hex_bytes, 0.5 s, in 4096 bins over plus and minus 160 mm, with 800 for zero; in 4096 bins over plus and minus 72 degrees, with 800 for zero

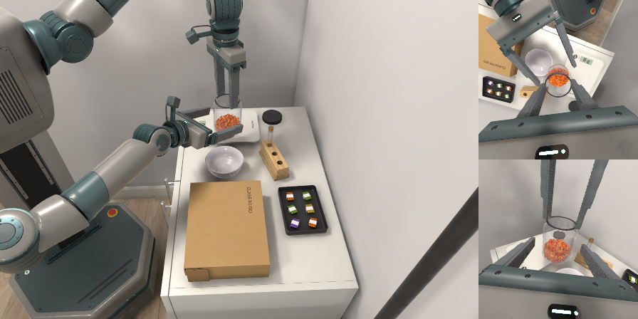R -53 622 774, 60 34 72, 77 0 -64, 118. L -37 556 794, 0 100 0, -50 0 86, 65. Camera 765, 0 71 70, 100 0 0

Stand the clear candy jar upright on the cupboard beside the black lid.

7197FE3B48008008000D23177828248067FC827914
